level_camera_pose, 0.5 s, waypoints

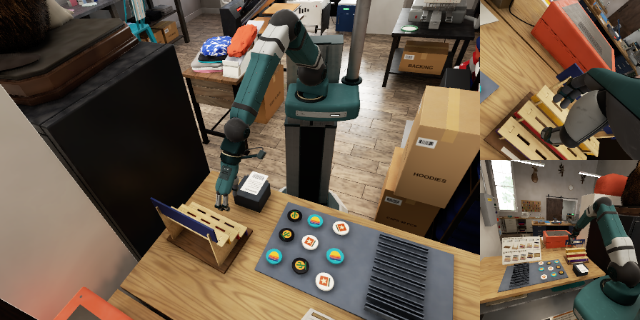R -126 728 592, -4 100 7, -49 4 -87, 45, tips 15 17 124, 24 77 125, 6 77 125. Base. Camera 1845, -9 68 73, 99 13 0
R468682398496600507451504413045t500500500i500500500m500500500 B500500500

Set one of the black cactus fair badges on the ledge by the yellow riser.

R505709408503599514462514409045
